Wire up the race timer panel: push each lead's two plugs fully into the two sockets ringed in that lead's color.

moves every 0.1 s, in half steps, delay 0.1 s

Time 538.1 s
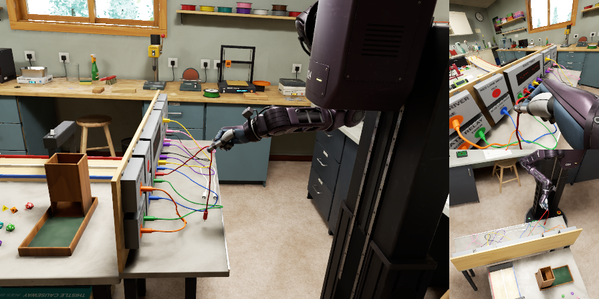C522 R497589468433567468457500590000t522542604i514541605m505537557r492534551l482534546e597559492

R503520487505494488500
R515520498505494488500
R525518508506494490500e510480525
R532516515506494490500e516472530
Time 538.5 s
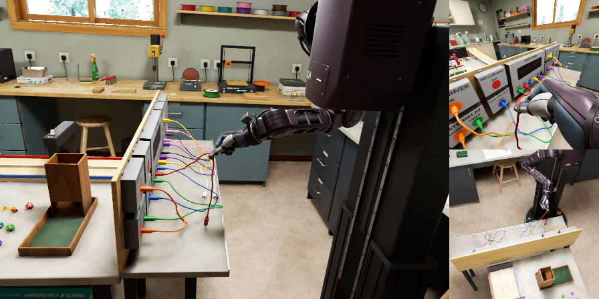C522 R500593467439573468454500589000t522542604i514541605m505537557r492534551l482534546e596559492

R534516516506496490500e516470527
R535520518506496487500e517472523
R535526518508496485500e514474520
R532532518510498482500e508482515
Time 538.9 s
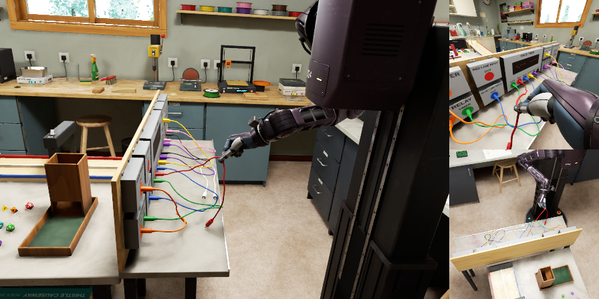C522 R507597471446579469451500587000t522542604i514541605m505537557r492534551l482534546e599554497

R531538517512500481500e503490511
R531542517511500478500
R529542515510500480500
R523534513509500484500
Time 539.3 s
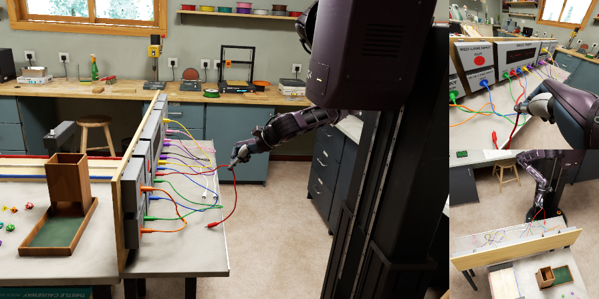C522 R514605475458587475450500587000t522542604i514541605m505537557r492534551l482534546e600551500

R515524508508500488500
R507512504
R501506501
hold
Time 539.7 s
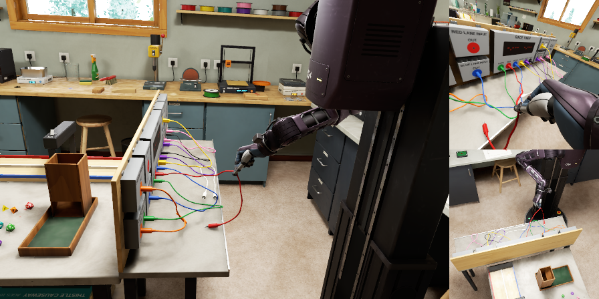C522 R517609477463591479450500587000t522542604i514541605m505537557r492534551l482534546e600551500

hold
hold
R497508503501502499500
R496520510501504499500
R494538522500508500500
